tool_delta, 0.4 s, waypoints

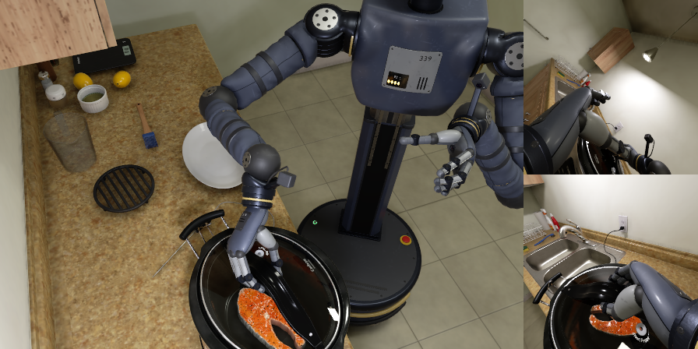R 6 823 443, 43 74 -52, -77 1 -63, 26, tips 15 24 124, 21 69 126, 4 61 125, -12 60 122, -28 62 109. L 292 652 597, -95 -8 -32, -33 19 93, 96, tips 15 12 123, 21 -106 124, 4 -106 125, -13 -107 122, -28 -104 102. Camera 1082, 0 76 65, 100 1 0

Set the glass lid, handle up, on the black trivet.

R508500490500500500485t503524493i500486496m500493497r500500500l500499500 L500500500
